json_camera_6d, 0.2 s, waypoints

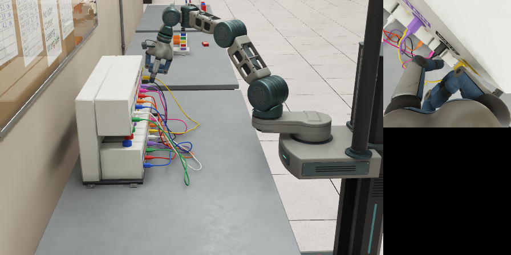R -161 -206 2071, -30 89 35, -1 -37 93, 49, tips 0 -23 156, -23 0 93, 0 44 158, 16 0 121. Base. Camera 789, -1 -93 -37
{"arm": {"position": [-0.161, -0.206, 2.071], "rotation": [-0.953, -0.277, -0.121, -0.012, -0.366, 0.931], "gripper": 0.049, "thumb": [0.000, -0.023, 0.156], "index": [-0.023, 0.000, 0.093], "middle": [0.000, 0.044, 0.158], "ring": [0.016, 0.000, 0.121]}, "base": [0.000, 0.000, 0.000]}

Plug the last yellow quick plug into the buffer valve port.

{"arm": {"position": [-0.161, -0.206, 2.071], "rotation": [-0.953, -0.277, -0.121, -0.012, -0.366, 0.931], "gripper": 0.083, "thumb": [0.000, -0.048, 0.159], "index": [-0.024, 0.000, 0.098], "middle": [0.000, 0.060, 0.158], "ring": [0.024, 0.000, 0.106]}, "base": [0.000, 0.000, 0.000]}
